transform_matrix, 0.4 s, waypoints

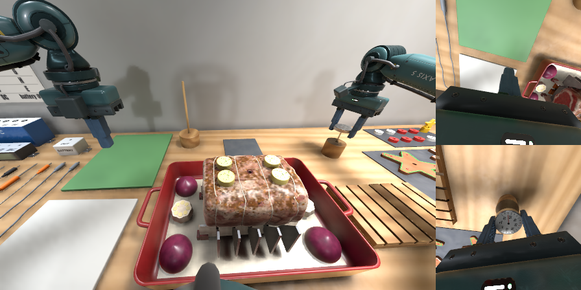R 530 -451 101, 1 0 -100, 92 38 1, 50. L 417 241 153, -1 1 -100, 3 -100 -1, 0. Base. Head -3 34. Camera 118 -5 339, 82 -5 -56, -5 -100 0
right matrix: -0.382 0.924 0.011 0.530 0.924 0.382 0.004 -0.451 0.000 0.012 -1.000 0.101; gripper: 0.050
left matrix: 0.999 0.032 -0.009 0.417 0.032 -0.999 0.011 0.241 -0.009 -0.011 -1.000 0.153; gripper: 0.000
base: 0.000 0.000 0.000
head: -0.055 0.600

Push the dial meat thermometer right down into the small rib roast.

right matrix: -0.383 0.924 0.010 0.524 0.924 0.383 0.003 -0.439 -0.001 0.010 -1.000 0.189; gripper: 0.044
left matrix: 0.999 0.032 -0.009 0.417 0.032 -0.999 0.011 0.241 -0.008 -0.011 -1.000 0.153
